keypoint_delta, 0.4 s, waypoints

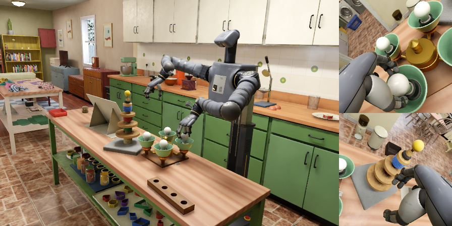R -94 332 1635, 0 100 0, -94 0 -33, 55, tips 14 12 124, 24 82 125, 6 82 125, -10 40 66, -22 39 60. L 107 515 1421, -1 100 1, 80 0 61, 53, tips 15 -12 125, 24 -80 125, 6 -80 125, -10 -40 66, -21 -39 60. Base. Camera 663, 1 26 97, 100 -3 0

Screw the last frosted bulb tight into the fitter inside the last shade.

R500500500505500502496500499t500500500i500500500m500500500r500500500l500500500 L501501503482500496520500498t500493500i500509500m500509500r500500500l501500499 B500500500
